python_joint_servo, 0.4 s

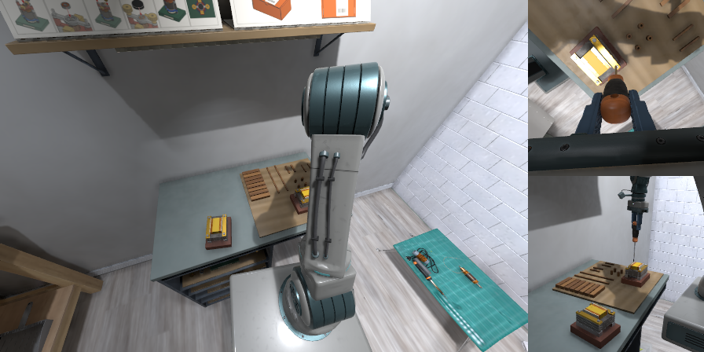R joints -3 21 -33 102 13 61 -98, 498 -186 272, 0 1 -100, 89 -46 0, 31. Torso joints 588. Base. Camera 2 137 749, 67 -11 -73, -17 -99 0
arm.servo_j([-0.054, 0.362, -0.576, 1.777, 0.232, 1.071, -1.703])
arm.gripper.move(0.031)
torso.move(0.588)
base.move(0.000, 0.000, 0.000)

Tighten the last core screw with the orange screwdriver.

arm.servo_j([-0.003, 0.359, -0.507, 1.782, 0.196, 1.055, -1.968])
arm.gripper.move(0.021)
